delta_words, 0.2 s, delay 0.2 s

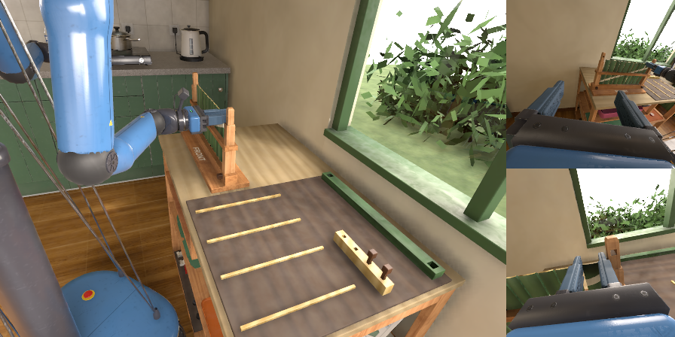R -66 342 883, 92 -1 40, 40 2 -92, 30. L -646 295 1278, 98 14 10, 11 0 -99, 94. Base. Camera 589, 4 52 86, 100 -7 0

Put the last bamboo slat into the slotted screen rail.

R right 0 open 15 L right 0 B500500500
